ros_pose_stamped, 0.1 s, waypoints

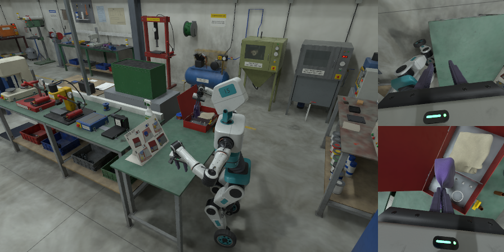R 448 -547 223, 24 -17 -96, -97 -9 -23, 5. L 329 323 150, -5 -29 -95, 99 -17 0, 50. Base. Camera -59 1495 1219, 24 -83 -50, -96 -27 0
right_pose: {position: {x: 0.4480, y: -0.5468, z: 0.2225}, orientation: {x: -0.724, y: 0.673, z: -0.149, w: 0.018}}
right_gripper: {position: 0.0049}
left_pose: {position: {x: 0.3291, y: 0.3226, z: 0.1503}, orientation: {x: 0.755, y: 0.638, z: -0.115, w: 0.097}}
left_gripper: {position: 0.0499}
base: {forward: 0.0000, left: 0.0000, turn_left: 0.000}

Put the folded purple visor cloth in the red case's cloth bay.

right_pose: {position: {x: 0.4435, y: -0.6396, z: 0.2233}, orientation: {x: -0.658, y: 0.735, z: -0.160, w: 0.023}}
right_gripper: {position: 0.0013}
left_pose: {position: {x: 0.3289, y: 0.3222, z: 0.1496}, orientation: {x: 0.757, y: 0.636, z: -0.117, w: 0.095}}
base: {forward: 0.0003, left: 0.0001, turn_left: -0.001}
